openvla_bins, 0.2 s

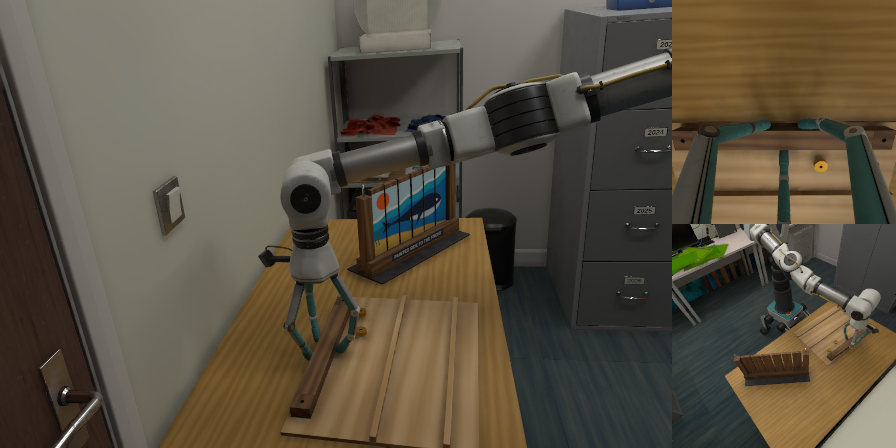R -24 215 982, 8 92 39, 68 -33 65, 48, tips 0 -30 200, 27 15 200, -27 15 200. Base. Camera 595, -8 -92 -38

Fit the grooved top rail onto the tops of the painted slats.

128 128 128 128 128 128 39 128 134 128 123 125 128 133 125 128 128 128 128
